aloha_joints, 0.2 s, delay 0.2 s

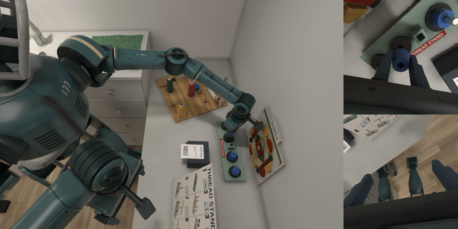R joints 111 32 -87 105 -68 99 -105, 399 -99 374, 0 0 -100, 0 -100 0, 110. L joints 80 34 -97 45 93 -75 -18, 601 350 92, -1 0 -100, -49 -87 1, 30. Torso joints 281. Base. Camera 553 -143 858, -26 51 -82, 91 41 -4
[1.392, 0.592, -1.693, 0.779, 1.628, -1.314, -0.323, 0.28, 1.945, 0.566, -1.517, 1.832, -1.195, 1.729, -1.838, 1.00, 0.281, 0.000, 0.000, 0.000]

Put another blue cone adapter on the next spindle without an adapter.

[1.318, 0.544, -1.677, 0.687, 1.619, -1.257, -0.365, 0.23, 1.945, 0.566, -1.517, 1.832, -1.195, 1.729, -1.837, 1.00, 0.281, 0.000, 0.000, 0.000]
